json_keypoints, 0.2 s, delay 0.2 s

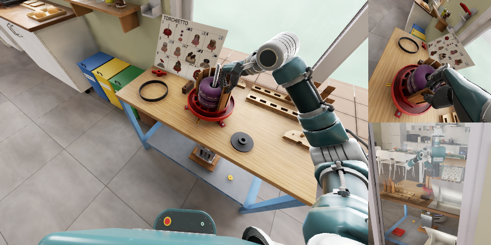R 568 -139 197, 2 -1 -100, 84 54 1, 5, tips 15 37 125, 24 57 125, 7 57 126, -10 43 56, -22 42 51. Base. Camera 126 1 574, 58 4 -81, 6 -100 0
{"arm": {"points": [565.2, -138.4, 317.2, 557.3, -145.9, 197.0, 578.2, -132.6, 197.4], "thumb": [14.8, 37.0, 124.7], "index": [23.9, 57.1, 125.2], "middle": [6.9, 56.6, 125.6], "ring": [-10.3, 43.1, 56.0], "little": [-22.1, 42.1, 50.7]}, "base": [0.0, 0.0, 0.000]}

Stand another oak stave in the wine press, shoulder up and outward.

{"arm": {"points": [566.1, -138.7, 306.5, 560.0, -144.7, 186.3, 577.0, -134.2, 186.6], "thumb": [15.7, 48.3, 120.7], "index": [23.3, 53.2, 124.0], "middle": [6.5, 52.0, 123.5], "ring": [-10.6, 42.6, 55.8], "little": [-21.7, 42.1, 50.6]}}
